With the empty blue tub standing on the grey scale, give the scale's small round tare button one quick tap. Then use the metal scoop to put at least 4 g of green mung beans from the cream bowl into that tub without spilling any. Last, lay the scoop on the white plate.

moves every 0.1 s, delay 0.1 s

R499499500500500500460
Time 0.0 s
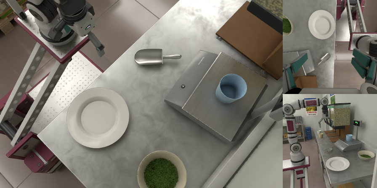C572 R464671345500600501427500568120e407621412

R503502500500504499460
R508506500501512498460
R515513501502523497460
R523520501502534495470
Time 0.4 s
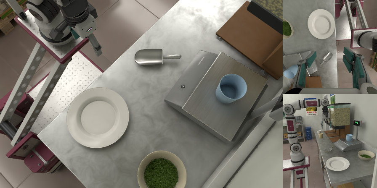C572 R466673345502600501437500577071e408621412

R528525501502541494500
R530527500502543493500
R531528500502545492500
R531527501502546492500
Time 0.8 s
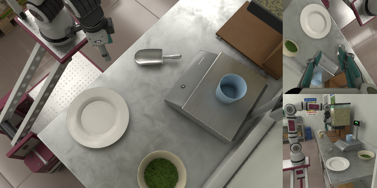C572 R479685346511599500493500600050e411621410

R531527501502546492500
R531528501502546492500
R531527500503546492500
R531527500503545492500
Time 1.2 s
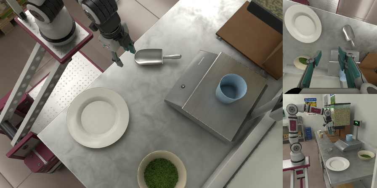C572 R492697346519598493558495581050e415621409

R531527500504545492500
R531527501507544490500
R531527501509544488500
R531528501511543487500
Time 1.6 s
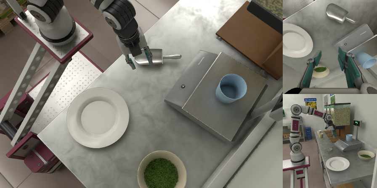C572 R506710346524596487594480527050e423623406

R531528501512543486500
R531527500512543485500
R531526501512542485500
R531527501512542485500
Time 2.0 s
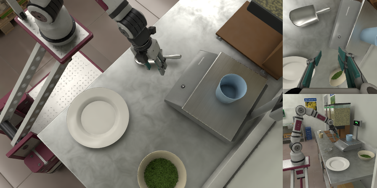C572 R520722347534593484584463461050e434625403

R531527501512542485500e529511500
R531528501512543485500e533513504
R530528500511541486500e537516508
R529528499510537488500
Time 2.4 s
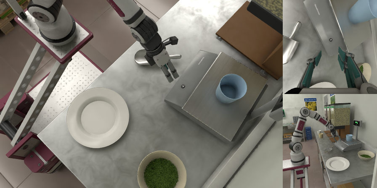C572 R533735347540588476534462414050e447630404

R526529496508528490500
R522530493505517493500
R516525491502508497500
R510518493
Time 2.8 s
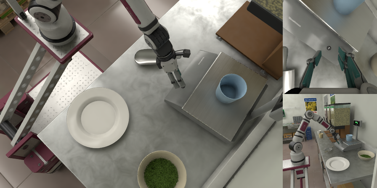C572 R544749345541586471497469405050e463639406

R505510496
R502502498500500499500
hold
hold
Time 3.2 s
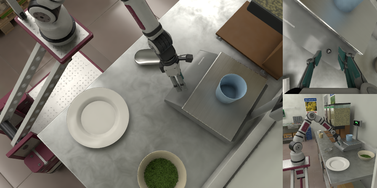C572 R546753343541586470495469405050e468643403

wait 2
R498498500
R498497500
R498497500
hold
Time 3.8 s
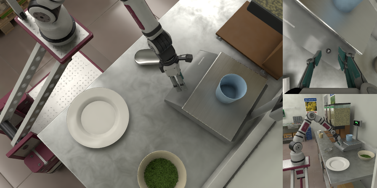C572 R546752343541586470495469405050e468643403

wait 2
R499500500500500500460
R500502500500500500460
R501503500500500500460
R501503501500500500471
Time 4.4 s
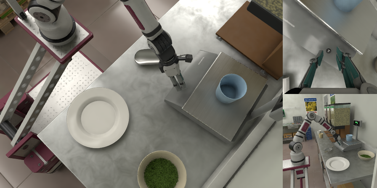C572 R546753343541586470496469405028e468643403

R500503501
R501504500
R501504499
R501503498
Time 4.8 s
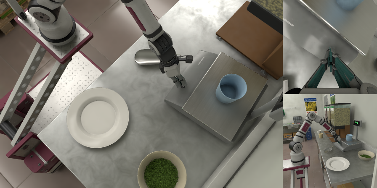C572 R547755343541586470496469405000e469644402

R501503498
R502503498
R502503499
R501503499
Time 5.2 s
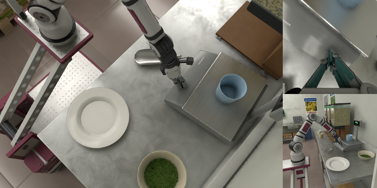C572 R548758342541586470496469405000e471646401

R502504499
R499498500
hold
hold
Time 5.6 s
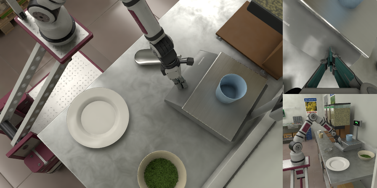C572 R548758342541586470495469405000e471646401

hold
R499499500
hold
R497495502
R491482506
R486473509
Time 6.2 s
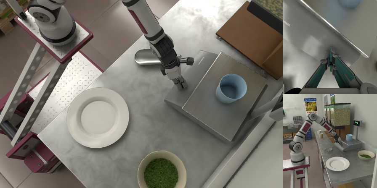C572 R548757342541586470496469405000e471645402

R488476508
R492485505
hold
R499497500
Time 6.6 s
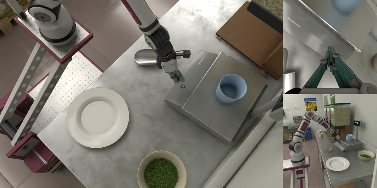C572 R543749346541586470496469405000e464640406

hold
R499498500
R499499502500500501540
R499500507502501505540
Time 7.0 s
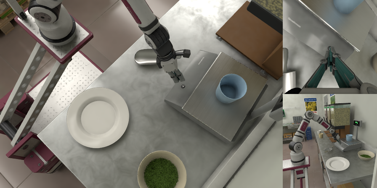C572 R543748346541586470496469405000e464640407

R499501514504502511540
R498503523506504520528
R498504530508505526500
R498505533509506529500
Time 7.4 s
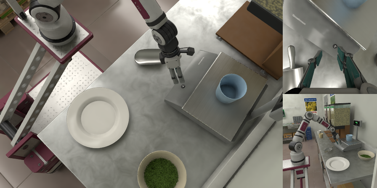C572 R543749352525593475497474403051e470644415

R497505534509506530500
R497507536509506531500
R497508535510506531500
R498508534510506530500
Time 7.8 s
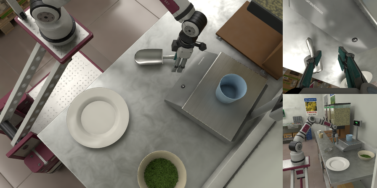C572 R543752367482597487498487401050e485660420

R498507530509505527500
R498506523507504520500
R497503514505503513500
R498501507
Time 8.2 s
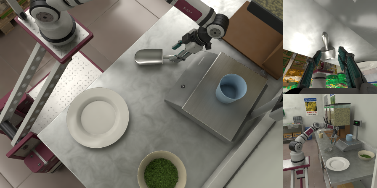C572 R543756379446584501493497400050e498681414

R498500502502500502500
hold
R499498500
R499499500
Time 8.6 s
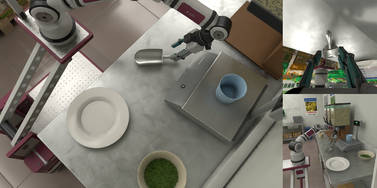C572 R542756381441581504493499400050e499685413

R497504501
R494510502500501500493
R491516504
R490520503
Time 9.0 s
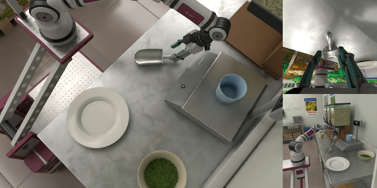C572 R541759382441581504492500400045e499685413

R491520502
R491516501501500500500
R493511501
R496506500
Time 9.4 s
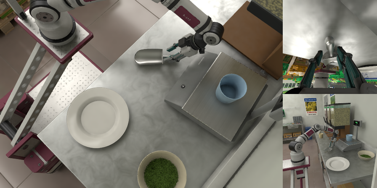C572 R538768383441581505492500400043e500686416

hold
hold
R499498500500500499460
R499498500500500499460
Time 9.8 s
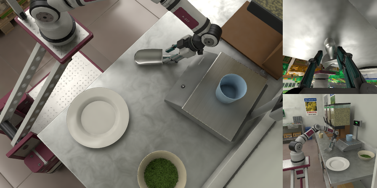C572 R537770383441581505492500400043e500686416

R499498500500500500460
R499499501500500500469
hold
hold
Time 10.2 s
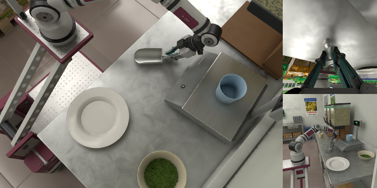C572 R537770383441581505492500400017e500686416

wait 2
R498494499
R497488497500498499500
R496480489499494498500
R494475481499489497500e492478498
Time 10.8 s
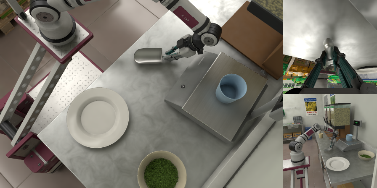C572 R537768382442581504493501400017e499684416

R491473470500484496500
R488473461501478494500
R486472455502475492500
R486473452502473492500
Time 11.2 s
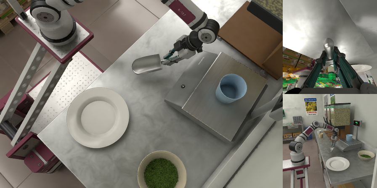C572 R533758370448585492517500401017e494672416

R486474451502473492500
R486474452503473492500
R486473452503473492500
R487473452503473492500
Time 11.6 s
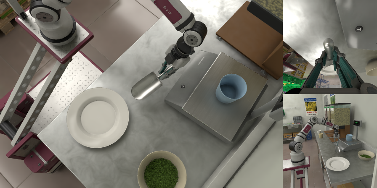C572 R528747349466591478554500416017e483656411

R487474452503473492500
R486475452503473493500
R486477452505473494500
R486478452506473494500
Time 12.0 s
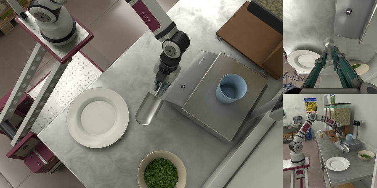C572 R522737328487595473583495445017e469645400

R485479450507472495500
R485481451507472496500e478500455
R486484455507474497500e482506455
R488487461506478498500
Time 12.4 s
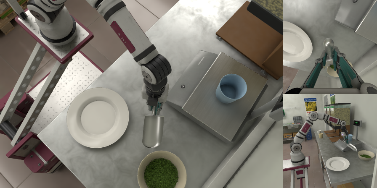C572 R516729307504598482598493483017e459643382

R491490471505483498500
R493493481503489499500
R496495492501495499500
hold
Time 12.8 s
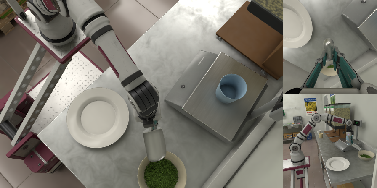C572 R512725294511599492599490508017e455647369

hold
R499498500
R499499499
R500504495501500500500
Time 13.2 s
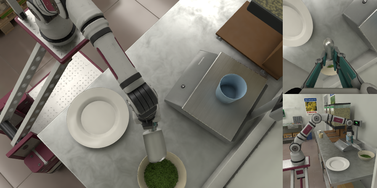C572 R512725293511599492599490509017e454647368

R501509490504500500500
R503516484506501500500
R504521479508501500500
R505522478507501500500
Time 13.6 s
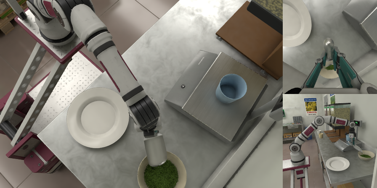C572 R514731288511599499599489508017e457654362

R504519480505501499500
R504515484503501499500
R503512486
R502510488
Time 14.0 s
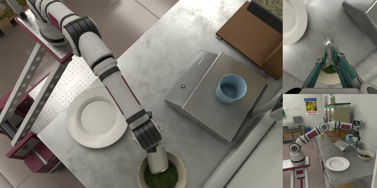C572 R516739279511599507599489506017e460669349

R502510488
R502510488497500499500
R502510489495500499500
R502509489493500498500
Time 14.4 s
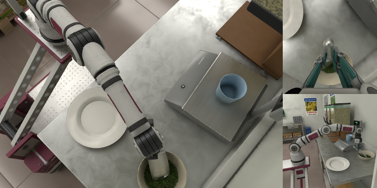C572 R517744274512599504599488506017e461677345

R503508489492500497500
R503506490489500496500
R502504491486500496500
R501499495484499496500
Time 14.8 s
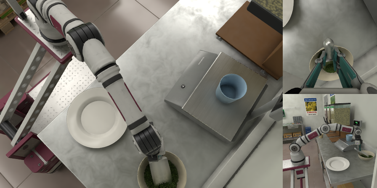C572 R518749269516598490599485508017e462674347

R500497499483500495500
R499496503482500495500
R497497506483500495500
R497497509483500495500
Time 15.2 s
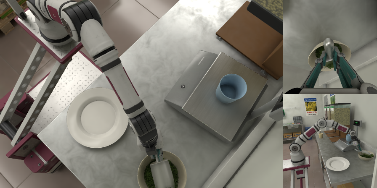C572 R519749269523591466597481513017e461661358

R497497510483500495500
R497497512483500496500
R497498511483500496500
R497499510483500495500
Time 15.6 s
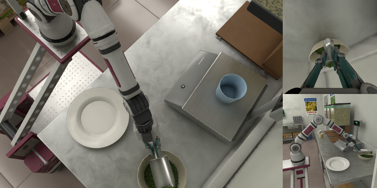C572 R517748273528578444596478518017e461652369

R497499509483500495500
R497499508483500495500
R498499508484500495500
R498499507487501496500
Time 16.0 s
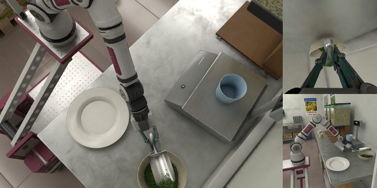C572 R516749277533559427594477524017e468651379

R498498505491501497500
R498498502495500499500
hold
hold
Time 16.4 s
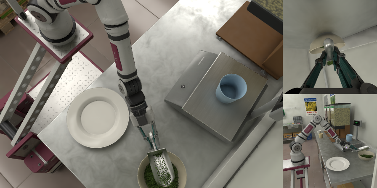C572 R516748278535550420594477526017e473653384

hold
hold
hold
R499498501
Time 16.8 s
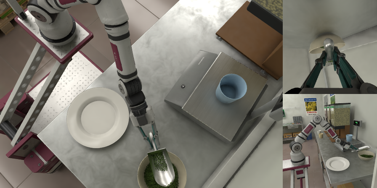C572 R516748279535550420594477527017e473653384

hold
hold
hold
R501496504499499500500
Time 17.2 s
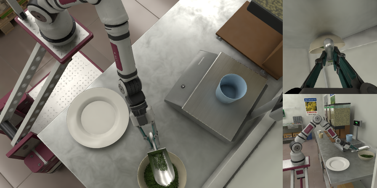C572 R516748279535550420594477527017e473653384

R504493509500498500500
R508489516501496500500
R511486523501495500500
R515482530501494500500
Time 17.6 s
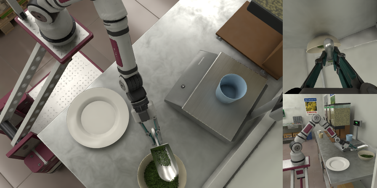C572 R519746284538550422592477530017e472651386

R519480535501492500500
R520478538501491500500
R521479540502491500500
R522480541502491500500
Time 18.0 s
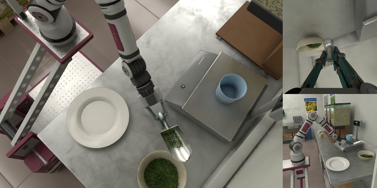C572 R528738299547552428588476541017e467644395

R522482542502490500500
R523483542502490501500
R523484542502490501500
R523485543501490501500
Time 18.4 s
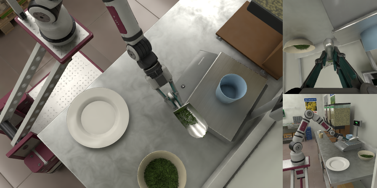C572 R538731317556555438582476552017e460637403

R523485543501490500500
R523486542502490500500
R522488542502490501500
R522490541502491501500
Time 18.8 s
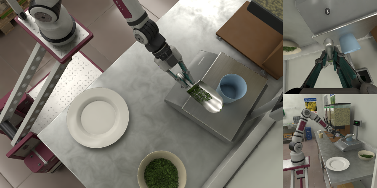C572 R549725336564557448574475563017e456634409

R521494539502491500500
R517498532501492500500
R514500526501494500500
R510501519501496500500
